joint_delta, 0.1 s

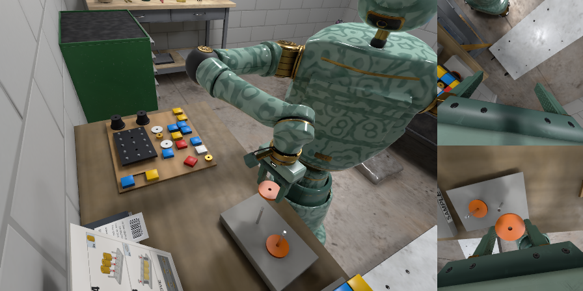R joints 108 37 -97 110 127 -104 -44, 468 -142 147, 0 -1 -100, -52 -85 1, 59. L joints 104 58 -71 94 -144 144 160, 506 356 257, 0 0 -100, 0 100 0, 110. Torso joints 264. Base. Camera 882 -148 625, -70 -25 -67, -40 91 7

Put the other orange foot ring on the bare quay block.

R489467500478492511513490 L500500500501500500500500 B500500500
